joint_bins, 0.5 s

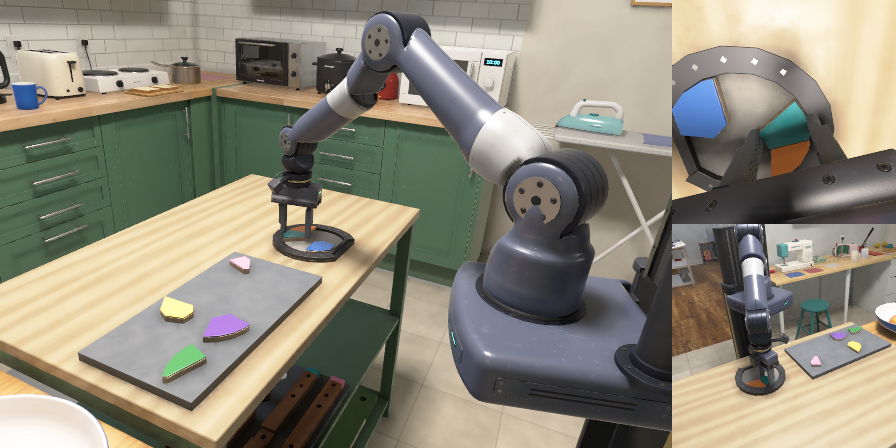R joints 37 65 61 1 54 -123, 519 -345 827, 1 1 -100, 100 -8 1, 50. Torso joints 540. Base. Camera 280 688 1306, 12 -91 -40, -99 -16 6

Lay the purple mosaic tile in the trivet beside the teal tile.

128 127 127 128 131 128 152 128 128 128 128
